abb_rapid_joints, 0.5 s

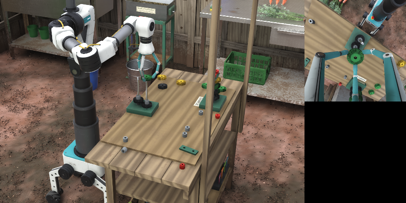R joints 89 41 -77 124 95 -101 -9, 475 -98 221, 0 0 -100, -4 100 0, 52, tips 0 -32 198, 28 16 199, -29 17 199. Torso joints 419. Base. Camera 1331 -1991 1290, -34 79 -51, 92 40 0
MoveAbsJ [89.0,40.8,-77.3,124.3,95.2,-100.7,-8.6], vmax, fine, tool0;
g_MoveTo 52.1;
Set_thumb [0.0,-31.6,198.2];
Set_index [28.1,16.5,198.8];
Set_middle [-28.5,16.8,198.8];
Set_torso [419.4];
Set_base [0.0,0.0,0.0];

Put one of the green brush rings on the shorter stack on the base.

MoveAbsJ [87.6,41.0,-78.2,124.8,93.3,-99.8,-8.7], vmax, fine, tool0;
g_MoveTo 37.0;
Set_thumb [0.0,-13.7,194.2];
Set_index [2.2,1.5,190.8];
Set_middle [-3.2,2.7,190.9];
Set_base [0.0,0.1,0.0];
